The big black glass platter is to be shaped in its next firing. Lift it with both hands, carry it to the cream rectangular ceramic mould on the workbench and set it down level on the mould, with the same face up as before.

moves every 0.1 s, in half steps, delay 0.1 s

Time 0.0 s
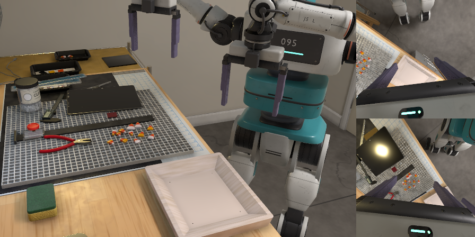C528 R484594535500600500591500458128e482548607 L551613477500600500591500458128e625559471

hold
R496502503501508498500 L495500506501500503500
R491506504502522492500 L486502515503498508500
R484510510503540486500 L474506529504496513500
R475518514505558480500 L463508542508496520500
R471524517509570478500 L456508552508496524500
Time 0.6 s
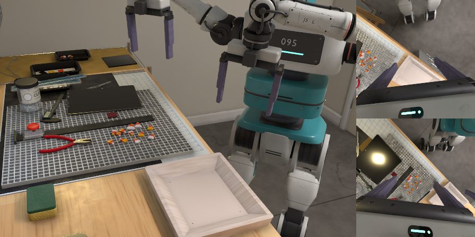C528 R481596536508600501578494438128e481549607 L547614482492600502591508460128e625560471

R469528518512576477500 L452508554509496527500
R469532518515578479500 L451510554509496527500
R466538519518580478500 L450510555511498528500e504514493
R465540520518580478500 L450510555510498530500
R467540521519580480500 L451510554508498529500
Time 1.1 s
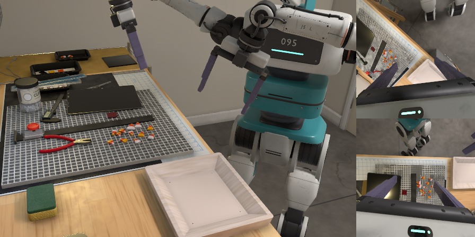C528 R472605541531595499513495401128e478556610 L533616497467594510587535465128e626564469

R467534521519582480500 L452510554508500529500
R465526520519582480500 L452510554508500529500
R464522522519580480500e507512526 L452512552509500527500
R463522524518582478500e513502531 L452514552509502527500
R464522527514582476500e515504537 L453514553508504529500
